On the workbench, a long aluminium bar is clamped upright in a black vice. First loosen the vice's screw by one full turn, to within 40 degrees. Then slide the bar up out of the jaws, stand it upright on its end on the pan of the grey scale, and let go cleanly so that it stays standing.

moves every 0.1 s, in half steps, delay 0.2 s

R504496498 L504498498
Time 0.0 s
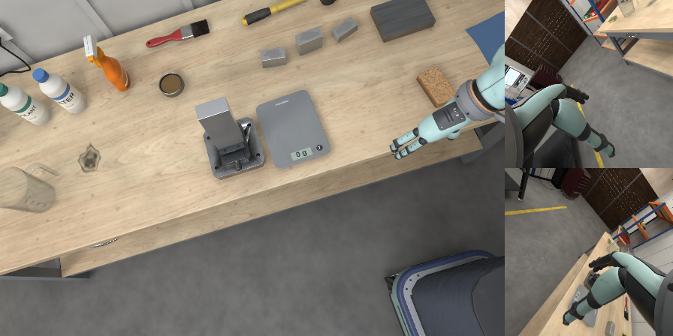C571 R554676311500600500404500473080t513490603i518589604m503590605e609688352 L535698198500600500596500527081t513510603i518411604m503410605e592666138

hold
R500498500500502500500
R495502504500504500500
R490506512498506501500
R484510517498506501500e495514503
R478514519498508501500e490518503
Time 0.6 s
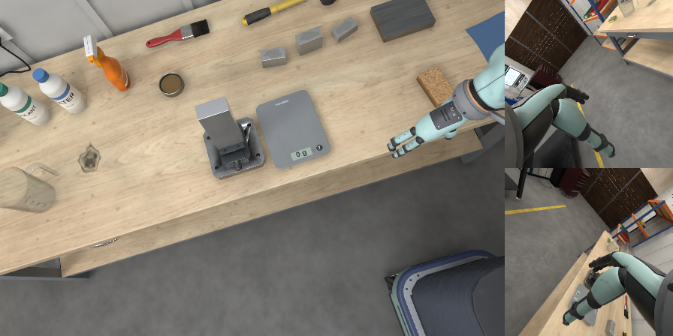C571 R553677312500600500403500475080t513490603i518589604m503590605e609688352 L535698198500600500596500527081t513510603i518411604m503410605e592666138

R473516522498512501500e490518503
R468522525498512501500e488522503
R464526526498512501500e484528503
R459530526501512502500e483526502 L504496498
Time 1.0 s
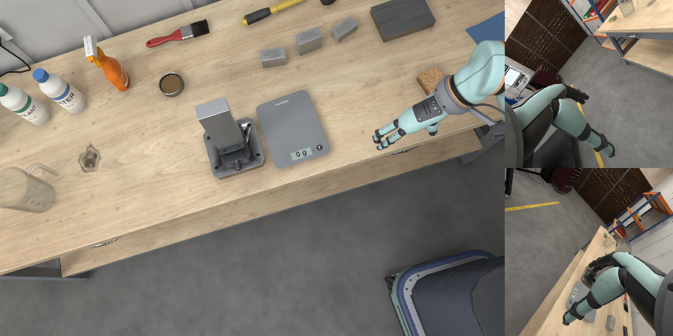C571 R547681317500600498402500483080t513490603i518589604m503590605e607691353 L535698198500600500596500527081t513510603i518411604m503410605e592666138

R454536525503512501500e480526501
R449542523502512499500e475530499
R446544517502512499500e470532497
R441546511504510500500e463530493
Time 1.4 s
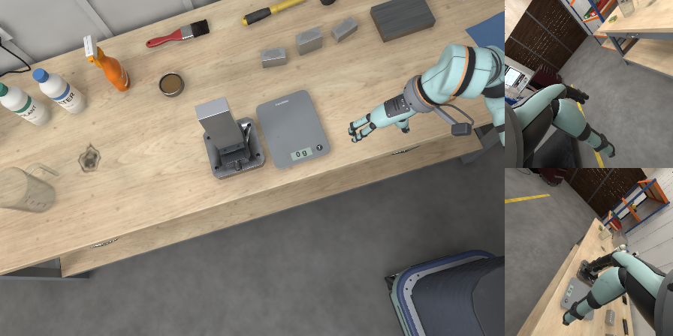C571 R536689323500600498400500492080t513490603i518589604m503590605e603697354 L535698198500600500596500527081t513510603i518411604m503410605e592666138

R438548506506508499500e460528491
R437548498509506500500e455522486
R437544489512504501500e455522484
R438540482514502502500e447518479
